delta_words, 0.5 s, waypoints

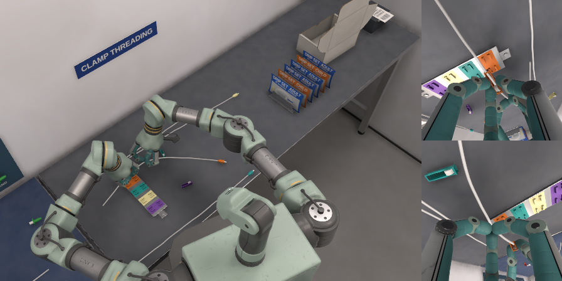R -213 1310 865, -24 94 -23, -31 -30 -90, 2, tips 0 -9 132, 8 4 133, -8 5 133. L -263 1295 801, 17 94 29, -75 -7 66, 7, tips 0 15 147, 7 -6 146, -7 -6 146. Base. Camera 1368, 1 81 59, 100 -2 0

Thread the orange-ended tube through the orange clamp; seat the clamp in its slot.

R left 1 down 45 near 1 tipaway 1 tipright 1 close 2t500501500i499500499m501500499 L right 6 down 33 away 13 tipnear 10 cw 5 tipleft 5 close 7t500494498i499503499m502504499 B500500500
